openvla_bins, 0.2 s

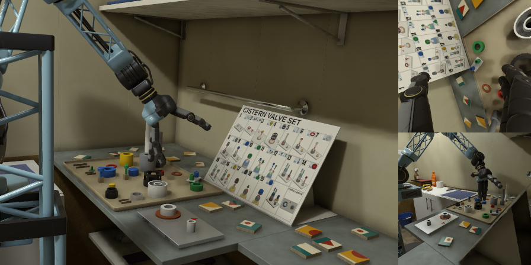R -53 30 1394, 58 78 22, -81 59 3, 152, tips 0 -93 176, 30 91 177, 0 90 178, -30 125 157. Base. Camera 447, 6 -98 -19

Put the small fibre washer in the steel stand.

128 128 128 128 128 128 254 128 132 128 128 123 128 128 123 128 128 128 128 128 128 128
